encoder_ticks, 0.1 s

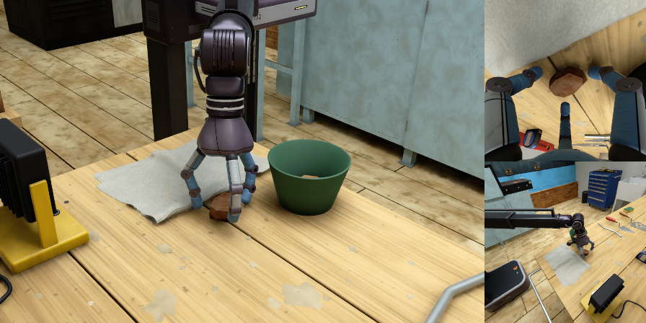R joints 45 256 260 1 -77 -80, 762 -716 874, 16 -15 -98, 82 57 5, 78, tips 0 -47 147, 40 24 147, -41 23 147. Torso joints 634. Camera 1331 -1199 1369, -64 59 -49, 67 74 1
2564,256,260,2057,1168,1136,78,0,-47,147,40,24,147,-41,23,147,634

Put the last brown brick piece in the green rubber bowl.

2563,262,266,2053,1128,1022,78,0,-48,147,40,24,147,-41,24,147,634
